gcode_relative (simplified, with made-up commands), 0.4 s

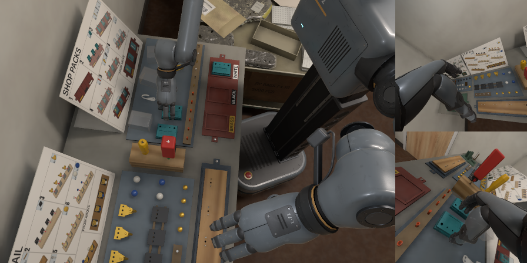R 498 -134 61, 1 3 -100, 40 92 3, 68, tips 16 5 124, 27 89 125, 6 89 125, -13 40 66. L 501 348 558, 0 0 -100, -100 0 0, 96, tips 17 13 122, 29 -106 123, 6 -107 125, -18 -107 121. Base. Camera 628 347 1097, -17 -32 -93, -94 34 6

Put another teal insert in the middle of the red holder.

T1 G91 G1 X-2.1 Y1.1 Z-24.7 A-0.5 B0.0 C0.5 S67.1
